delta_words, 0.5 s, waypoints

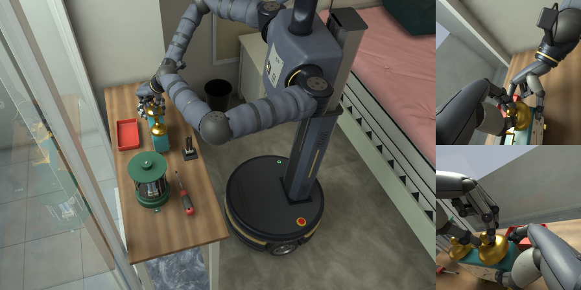R -243 1036 1031, 25 46 -85, -96 0 -29, 52, tips 16 13 124, 24 80 125, 7 80 125, -10 43 56, -22 42 51. L -238 969 1018, 0 100 0, 83 0 -56, 11, tips 15 -33 125, 24 -59 126, 6 -60 125, -10 -42 56, -22 -41 51. Base. Camera 1124, 1 77 64, 100 -1 0

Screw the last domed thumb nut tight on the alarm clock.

R down 1 close 14t500530493i499486498m499485497r500500500l500500500 L left 1 away 1 ccw 58 open 10t500505500i499492500m500495500r500501506l500502505 B500500500
